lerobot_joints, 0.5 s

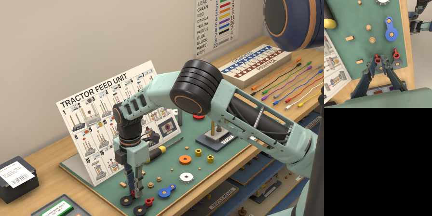R joints -63 53 -37 89 38 52 78, 466 339 847, -1 0 -100, -92 -40 1, 20. Torso joints 352. Base. Camera -520 593 1748, 81 -29 -52, -36 -93 -4
{"j1.pos": -62.7, "j2.pos": 52.7, "j3.pos": -37.5, "j4.pos": 89.2, "j5.pos": 38.5, "j6.pos": 51.9, "j7.pos": 77.9, "grip.pos": 15, "t1.pos": 352.5, "forward.pos": 0.0, "left.pos": 0.0, "turn_left.pos": 0.0}

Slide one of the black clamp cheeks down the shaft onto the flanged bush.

{"j1.pos": -62.8, "j2.pos": 49.3, "j3.pos": -39.2, "j4.pos": 89.3, "j5.pos": 36.2, "j6.pos": 55.0, "j7.pos": 78.3, "grip.pos": 0, "t1.pos": 352.5, "forward.pos": 0.0, "left.pos": 0.0, "turn_left.pos": 0.0}
